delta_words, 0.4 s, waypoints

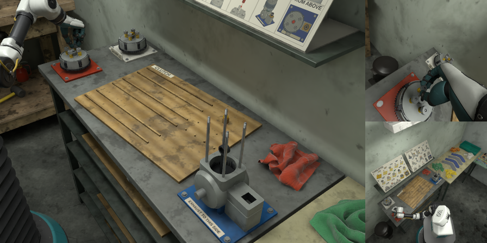R -431 658 1355, -1 100 1, 59 0 80, 9, tips 14 34 124, 24 58 125, 6 59 125, -10 42 56, -22 42 51. Base. Camera 759, 0 61 79, 100 0 0

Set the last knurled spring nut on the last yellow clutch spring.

R right 1 away 1 cw 53 close 9t501510497i499494498m500495498r500500500l500500500 B500500500
